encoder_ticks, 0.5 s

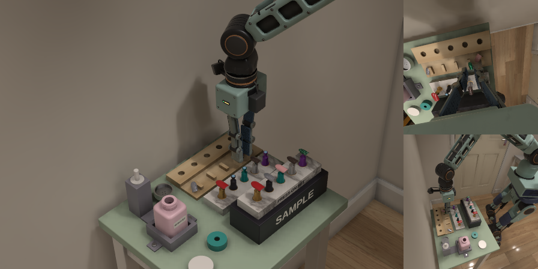R joints 0 60 32 81 -36 50 -156, 576 200 47, 0 0 -100, 33 -94 0, 19. Torso joints 401. Base. Camera -366 782 990, 69 -36 -63, -49 -87 -4
2043,2728,2409,2967,1635,2619,271,19,401,0,0,2048

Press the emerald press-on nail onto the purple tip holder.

2044,2742,2407,2969,1622,2605,253,24,401,0,0,2048
